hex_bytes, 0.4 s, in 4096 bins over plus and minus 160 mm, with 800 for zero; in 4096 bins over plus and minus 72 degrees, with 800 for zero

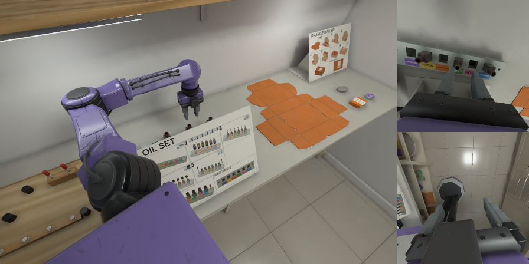R 376 295 -144, 0 100 0, 60 0 -80, 94. L -31 528 546, 0 100 0, 90 0 44, 39. Base. Head 53 50. Camera 1538, 0 77 64, 100 0 0

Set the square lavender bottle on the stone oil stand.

8087F88018008008000008067F87FF8018017F295A801800948800800
